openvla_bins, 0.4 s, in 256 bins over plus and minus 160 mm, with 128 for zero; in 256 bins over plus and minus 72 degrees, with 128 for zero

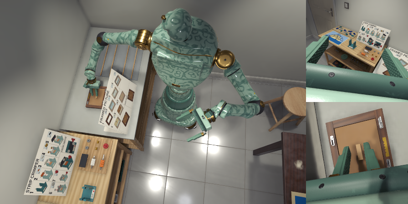R -468 -61 1742, 0 79 62, -99 -9 11, 28. L 151 131 1060, -88 46 10, -37 -80 47, 110. Base. Camera 1659, -7 -34 -94

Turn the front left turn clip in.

148 138 117 129 118 101 0 128 128 128 128 128 128 255 128 128 128
